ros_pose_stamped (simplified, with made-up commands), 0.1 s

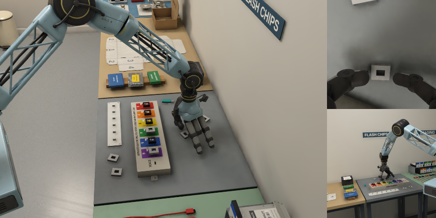R 814 10 19, 0 0 -100, 8 -100 0, 39, tips 0 -33 158, 30 125 157, 0 30 160, -30 125 157. Camera 258 -768 899, 39 68 -62, 87 -49 1
pose: {position: {x: 0.8138, y: 0.0102, z: 0.0187}, orientation: {x: 0.999, y: 0.041, z: -0.002, w: 0.001}}
gripper: {position: 0.0392}
thumb: {thumb_x: 0.0000, thumb_y: -0.0328, thumb_z: 0.1575}
index: {index_x: 0.0303, index_y: 0.1246, index_z: 0.1568}
middle: {middle_x: 0.0000, middle_y: 0.0297, middle_z: 0.1598}
ring: {ring_x: -0.0303, ring_y: 0.1249, ring_z: 0.1566}

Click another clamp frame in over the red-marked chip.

pose: {position: {x: 0.8140, y: 0.0102, z: 0.0109}, orientation: {x: 0.999, y: 0.041, z: -0.001, w: 0.002}}
gripper: {position: 0.0289}
thumb: {thumb_x: 0.0000, thumb_y: -0.0268, thumb_z: 0.1575}
index: {index_x: 0.0303, index_y: 0.1242, index_z: 0.1573}
middle: {middle_x: 0.0000, middle_y: 0.0247, middle_z: 0.1598}
